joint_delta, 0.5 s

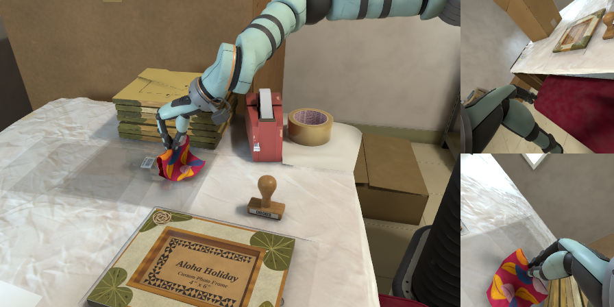R joints 59 82 -55 75 66 -80 107, 588 -614 62, 3 -17 -98, 46 -87 17, 0, tips 13 34 106, 19 44 106, 2 40 105. L joints 89 22 -64 112 95 -139 148, 463 -60 126, 0 0 -100, -100 0 0, 81, tips 13 10 103, 18 -89 104, 3 -89 105. Torso joints 141. Camera 996 -151 418, -67 -52 -53, -61 80 -2

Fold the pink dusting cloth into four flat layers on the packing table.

R493491466563457459602500t501515494i498490496m501496498 L502500500500502499501500
